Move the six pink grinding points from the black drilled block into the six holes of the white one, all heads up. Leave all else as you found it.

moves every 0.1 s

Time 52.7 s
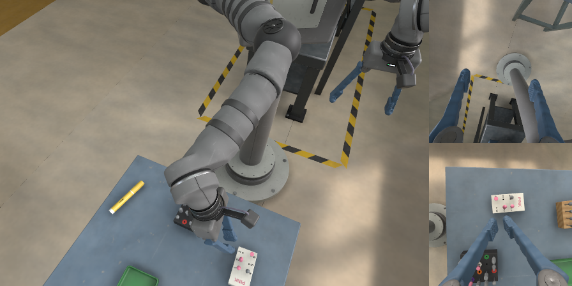C556 R505667292527594480477486404012e532586373 L594631370500600500405500532124e674573395

R453501549506465523500e506476506
R456502546507467521500e502473505
R462504539508470517500e500481503
R469507532508476514500e500489502
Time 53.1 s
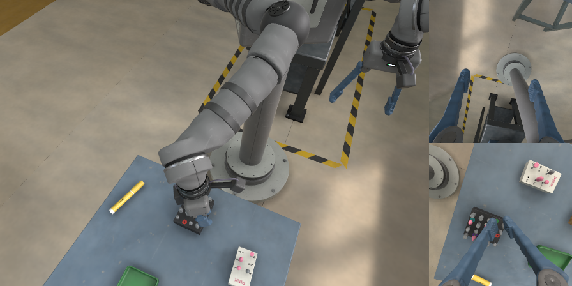C556 R490668308509599493518492402012e534578375 L594631370500600500405500532124e674573395

R477508522506482510500e499496501
R486507514504489506500
R492504507503494503500
hold
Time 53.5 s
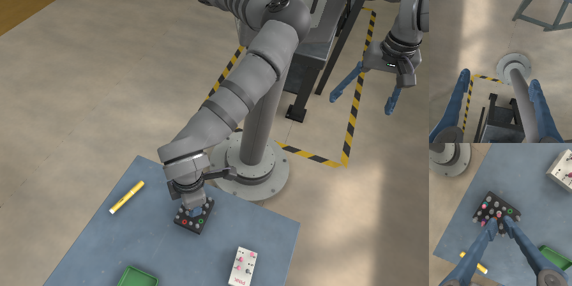C556 R484670314501600499535499406012e534577375 L594631370500600500405500532124e674573395

R499501501
hold
hold
R500504500
R500509500499500501500
